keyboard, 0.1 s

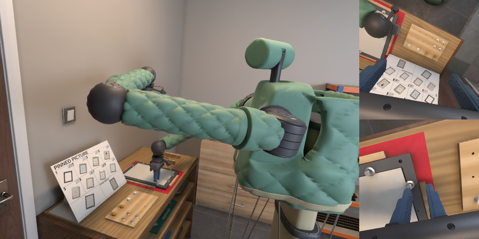R -98 715 1271, -1 100 0, -34 0 -94, 25. L -155 283 1115, 0 100 0, -15 0 -99, 110. Base. Camera 794, 2 25 97, 100 -6 0

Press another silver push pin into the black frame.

R> a7 f1 s27
